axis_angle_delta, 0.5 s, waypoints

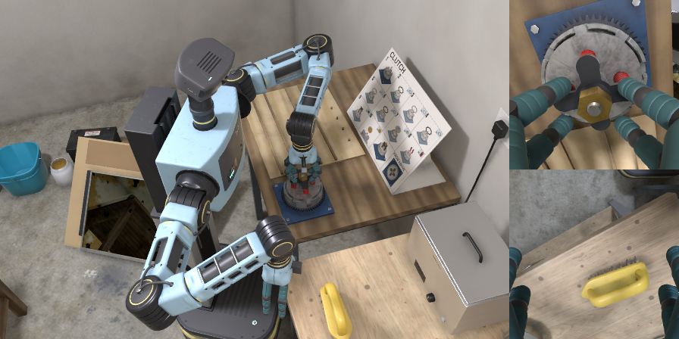R 340 -360 252, 0 0 -100, 0 100 0, 112, tips 19 -66 131, 19 66 131, -19 66 131, -19 -66 131. L 304 87 132, 0 0 -100, -97 -25 0, 36, tips 19 26 131, 19 -26 131, -19 -26 131, -19 26 131. Base. Camera 511 -887 1335, -23 61 -76, 96 26 -8

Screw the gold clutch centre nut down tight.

right position: 0.0 0.0 0.0; rotation: -0.56 -0.76 0.34 0.1; thumb: 0.0 0.0 0.0; index: 0.0 0.0 0.0; middle: 0.0 0.0 0.0; ring: 0.0 0.0 0.0
left position: -1.1 0.1 0.0; rotation: 0.00 0.00 1.00 70.3; gripper: 3.6; thumb: 0.0 0.0 0.0; index: 0.0 0.0 0.0; middle: 0.0 0.0 0.0; ring: 0.0 0.1 0.0
base: 0.0 0.0 0.0
